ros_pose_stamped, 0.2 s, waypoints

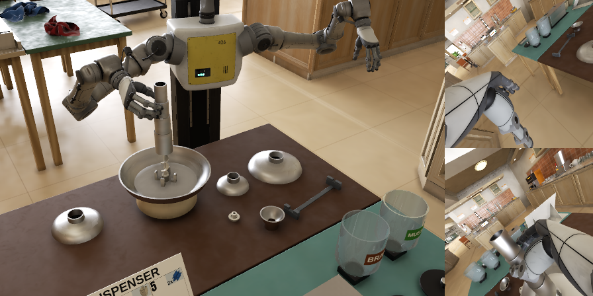R 652 -353 377, 47 81 -36, 86 -50 -1, 37, tips 14 22 134, 25 74 135, 7 76 135, -11 74 131. L 386 575 293, 0 0 -100, -100 0 0, 104, tips 9 10 133, 25 -112 135, 7 -113 135, -11 -113 131. Base. Camera 1854 -613 1022, -78 30 -55, 35 94 2
right_pose: {position: {x: 0.6522, y: -0.3530, z: 0.3771}, orientation: {x: -0.716, y: -0.410, z: -0.488, w: 0.284}}
right_gripper: {position: 0.0373}
right_thumb: {thumb_x: 0.0138, thumb_y: 0.0217, thumb_z: 0.1340}
right_index: {index_x: 0.0253, index_y: 0.0744, index_z: 0.1353}
right_middle: {middle_x: 0.0069, middle_y: 0.0760, middle_z: 0.1350}
right_ring: {ring_x: -0.0110, ring_y: 0.0738, ring_z: 0.1313}
left_pose: {position: {x: 0.3859, y: 0.5750, z: 0.2929}, orientation: {x: 0.707, y: -0.707, z: 0.000, w: 0.001}}
left_gripper: {position: 0.1037}
left_thumb: {thumb_x: 0.0088, thumb_y: 0.0099, thumb_z: 0.1331}
left_index: {index_x: 0.0249, index_y: -0.1125, index_z: 0.1348}
left_middle: {middle_x: 0.0065, middle_y: -0.1125, middle_z: 0.1353}
left_ring: {ring_x: -0.0113, ring_y: -0.1132, ring_z: 0.1313}
base: {forward: 0.0000, left: 0.0000, turn_left: 0.000}

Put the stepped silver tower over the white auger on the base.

right_pose: {position: {x: 0.6525, y: -0.3526, z: 0.3345}, orientation: {x: -0.716, y: -0.411, z: -0.487, w: 0.285}}
right_gripper: {position: 0.0228}
right_thumb: {thumb_x: 0.0158, thumb_y: 0.0587, thumb_z: 0.1220}
right_index: {index_x: 0.0224, index_y: 0.0535, index_z: 0.1283}
right_middle: {middle_x: 0.0065, middle_y: 0.0663, middle_z: 0.1316}
right_ring: {ring_x: -0.0109, ring_y: 0.0683, ring_z: 0.1301}
left_pose: {position: {x: 0.3858, y: 0.5753, z: 0.2928}, orientation: {x: 0.707, y: -0.707, z: 0.000, w: 0.001}}
base: {forward: -0.0001, left: 0.0000, turn_left: 0.000}
